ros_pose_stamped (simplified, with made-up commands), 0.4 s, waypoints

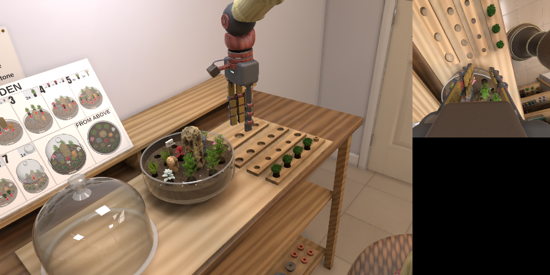R 494 -378 192, 1 0 -100, -78 63 0, 42. Camera 223 422 644, 38 -77 -51, -92 -39 -9
pose: {position: {x: 0.4937, y: -0.3784, z: 0.1921}, orientation: {x: -0.432, y: 0.902, z: 0.000, w: 0.004}}
gripper: {position: 0.0416}

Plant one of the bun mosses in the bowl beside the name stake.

pose: {position: {x: 0.4175, y: -0.3778, z: 0.1321}, orientation: {x: -0.193, y: 0.981, z: 0.002, w: 0.000}}
